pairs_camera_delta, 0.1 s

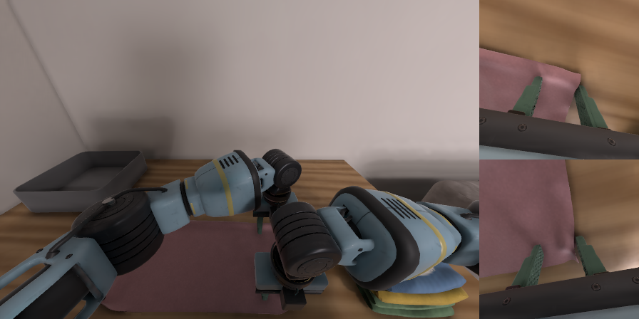R 82 276 331, -1 83 56, 100 1 0, 49. L 89 201 463, -1 88 48, 100 1 0, 50. Base. Head 0 30. Camera 1179, 0 -87 -50

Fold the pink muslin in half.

R: position x=-3 y=+3 z=+2 rotation rx=-0.1 ry=+0.2 rz=-0.4 grip=-8 | L: position x=-3 y=+3 z=+2 rotation rx=+0.0 ry=+0.2 rz=-0.4 grip=-6 | base forward=+0 left=+0 turn_left=+0.0
